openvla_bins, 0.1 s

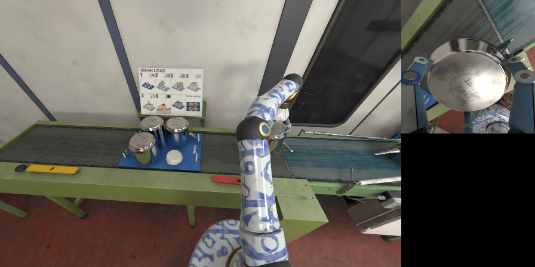R 361 -15 748, 0 73 68, 30 65 -70, 139, tips 0 -79 146, 67 38 147, -67 38 147. Base. Camera 705, 0 -73 -68

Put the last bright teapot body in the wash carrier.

128 128 128 128 128 128 223 128 128 128 128 128 128 128 128 128 128 130 128
